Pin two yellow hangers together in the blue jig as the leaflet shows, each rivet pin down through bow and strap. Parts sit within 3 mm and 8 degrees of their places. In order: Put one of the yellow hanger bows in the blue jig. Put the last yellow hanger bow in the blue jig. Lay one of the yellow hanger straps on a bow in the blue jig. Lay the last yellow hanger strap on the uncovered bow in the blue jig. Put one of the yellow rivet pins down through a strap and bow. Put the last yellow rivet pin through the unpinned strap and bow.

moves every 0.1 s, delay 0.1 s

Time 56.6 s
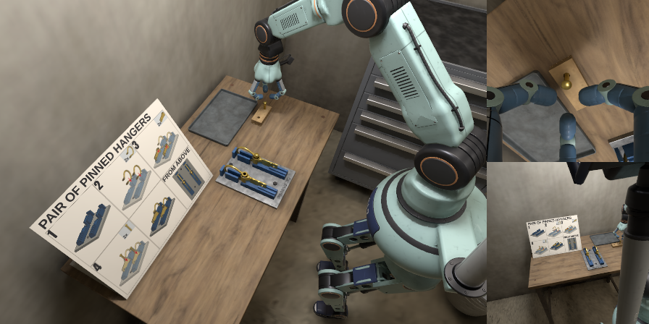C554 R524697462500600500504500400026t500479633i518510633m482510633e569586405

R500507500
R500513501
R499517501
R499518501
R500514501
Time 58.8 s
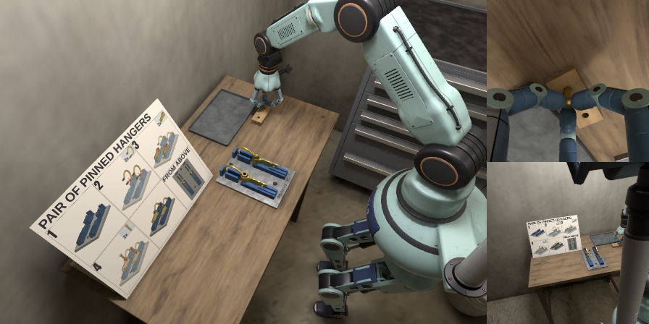C554 R524707462500600500504500400007t500488632i510506632m490506632e567591408

Rt500502499
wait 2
R500498500
R500494499
R499486498i497498499m502498499
R499477495t500502499
R497467488
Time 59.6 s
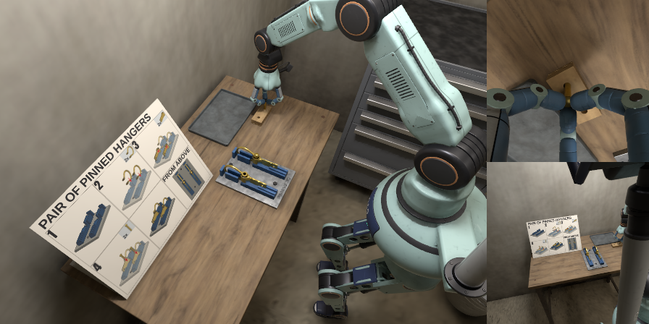C554 R524704462500600500504500400006t500488632i510506631m491505631e567589407

R496461480
R493462469
R490468460
R488478452
R487488445
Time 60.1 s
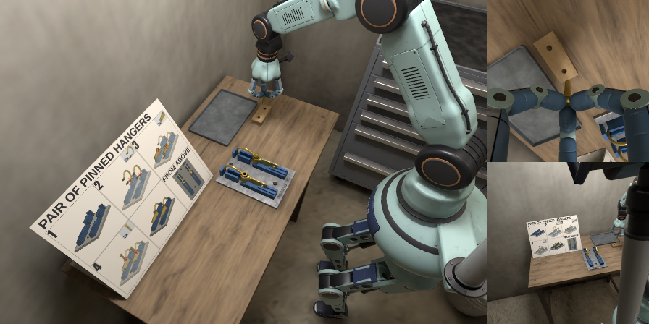C554 R520685448500600500504500400006t500488632i509506632m491505632e572577395

R487495440
R486498439
R485499438
R485500438
R485502439
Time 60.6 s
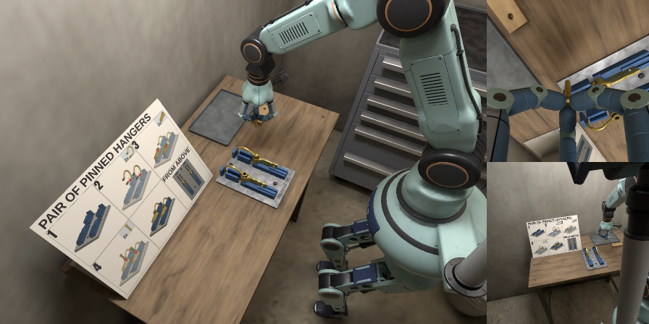C554 R512681416500600501504501400006t500488632i509506632m491505632e574570379

R486503441
R488504449
R490506458
R494506472
R496504484
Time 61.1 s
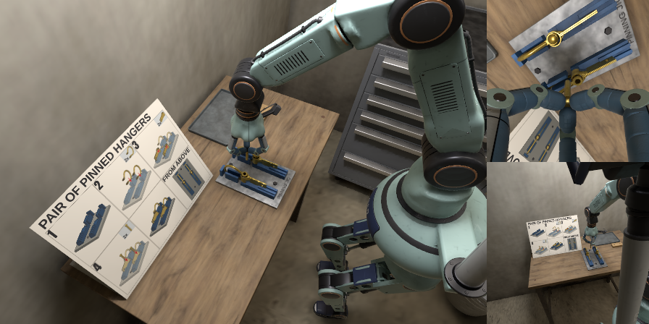C554 R505683387500600501504501400006t500488632i509506632m491505632e572568369

R498502493
hold
hold
hold
R500502500
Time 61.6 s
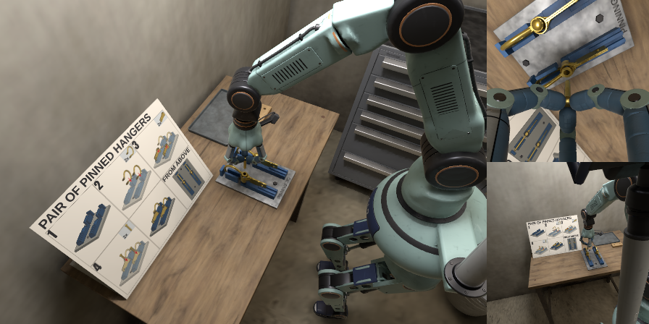C554 R504684383500600500504500400006t500488632i509506632m491505632e571569368

R500505501t500503498i498497498m502498499
R499509501
R499512501
R500512501
R500511501
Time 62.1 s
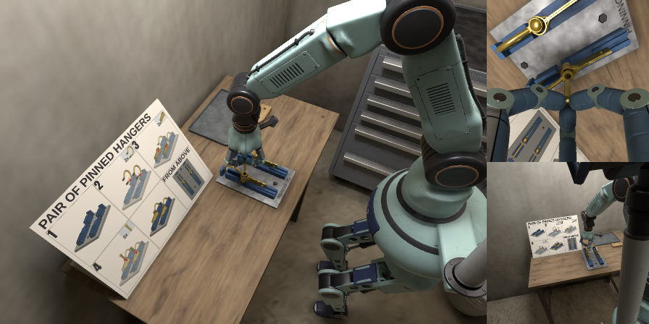C554 R504689383500600500504500400005t500489632i510505632m491505632e569570368

R500507500
R500504500
R500502500
hold
hold
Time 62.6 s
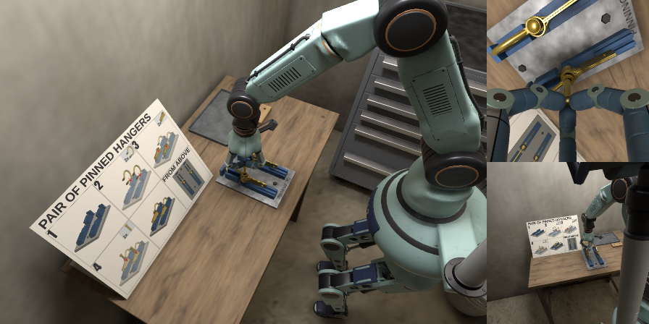C554 R504692383500600500504500400005t500489632i510505632m491505632e568571369

hold
R500501499
hold
R500503499
R500505500
R500505500
R500505500
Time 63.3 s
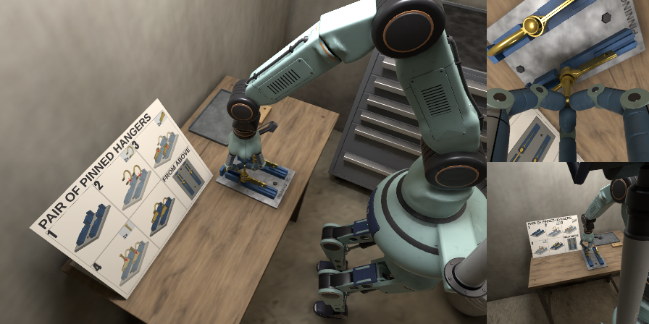C554 R504693383500600500504500400005t500489632i510505632m491505632e567572369

R500505500
R500505500
R500505500
R500505500
R500506500
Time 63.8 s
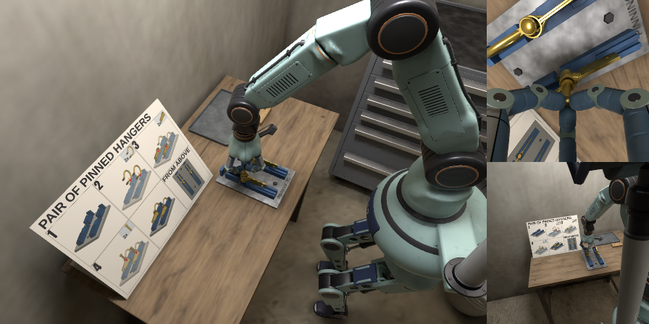C554 R504696383500600500504500400005t500489632i510505632m491505632e565573369

R500506500
R500505500
R500505500
R500505500
R500505499
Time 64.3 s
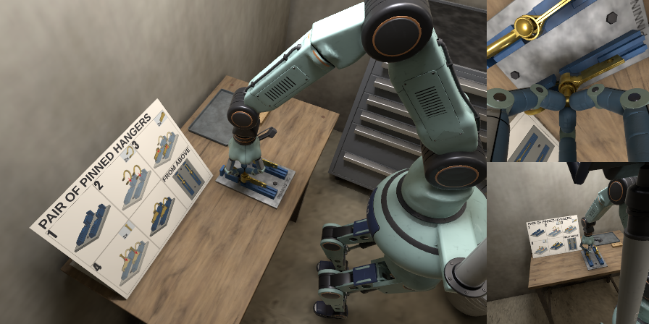C554 R504699383500600500504500400005t500489632i510505632m491505632e564574370

R500505500
R500505500
R500505500
R500505500
R500504500
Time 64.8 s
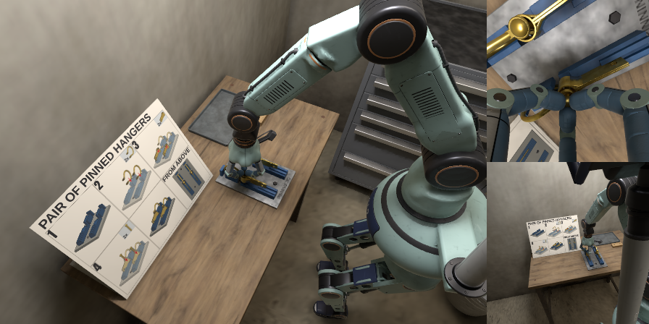C554 R504702383500600500504500400005t500489632i510505632m491505632e562576370

R500503500
hold
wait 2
Rt500501499i499499499m500499499
Rt500500501i499500500m501500500
Rt500498500i502501500m498501500
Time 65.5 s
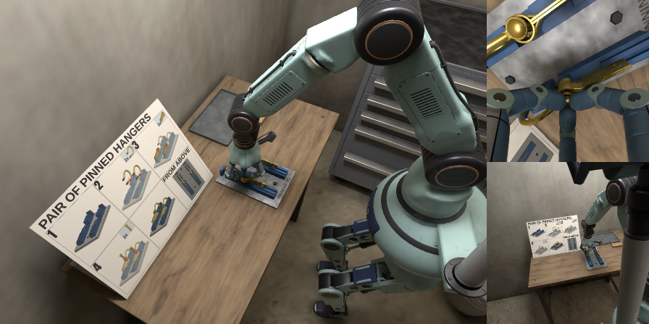C554 R504703383500600500504500400005t500488632i510505632m491505632e561576370

Rt500496500i504502500m496502500
Rt500490500i509505500m490505500
Rt500492500m491505500
Rm494504501
hold
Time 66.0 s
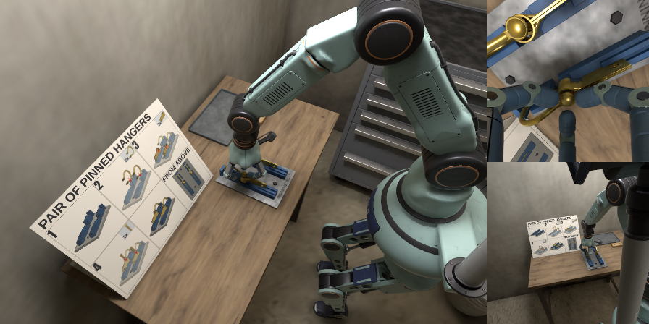C554 R504703383500600500504500400022t500480632i516509632m484509632e561576370

hold
hold
Rt500500501
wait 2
R500497500t500489501i510506502m490506502
R500492500t500486505i514508507m486508506
R500483499t500486506
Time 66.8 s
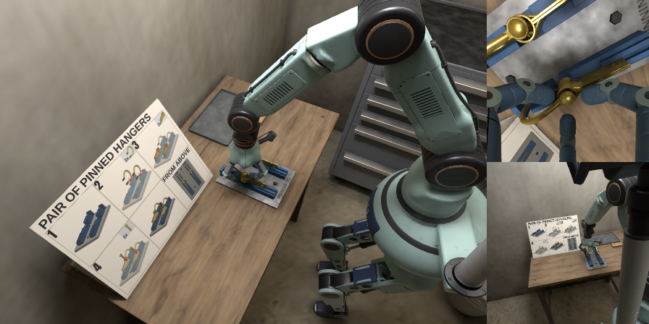C554 R504702383500600500504500400037t500473634i523513633m477513634e562576370

R501474499m493504504
R503464498
R504457497
R505457497
R505461498
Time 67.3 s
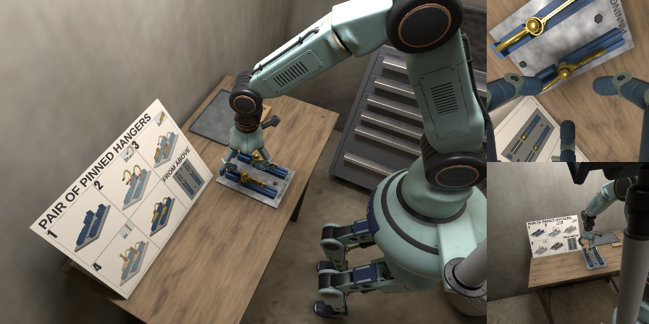C554 R505684382499600500504500400058t500463639i532518639m468518639e571569368

R503472499
R502482499
hold
R500498500
hold
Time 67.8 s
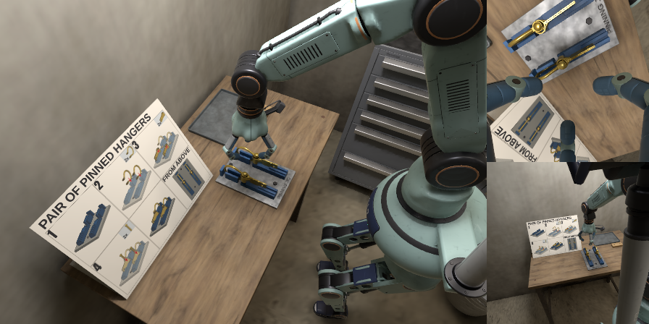C554 R507673381500600500504500400059t500462639i533518639m468518639e579564366

hold
hold
hold
hold
hold
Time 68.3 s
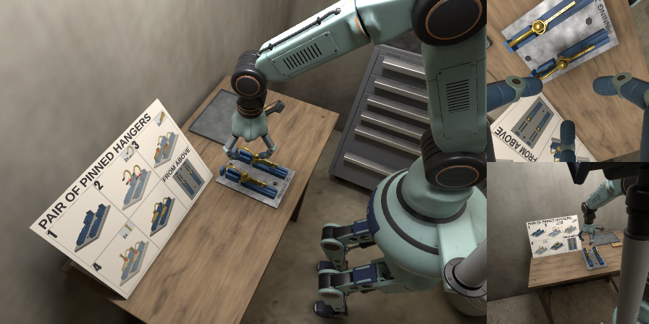C554 R507673381500600500504500400059t500462639i533518639m468518639e579564366

hold
hold
hold
hold
hold
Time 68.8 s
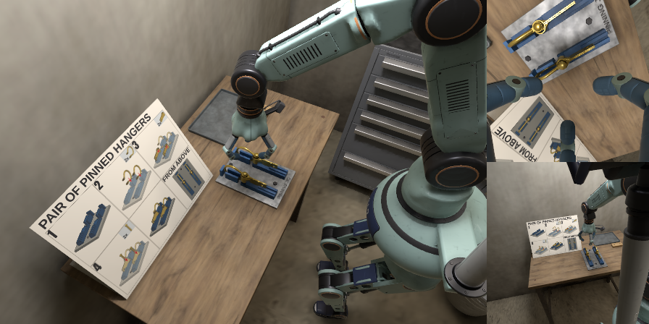C554 R507673381500600500504500400059t500462639i533518639m468518639e579564366

done
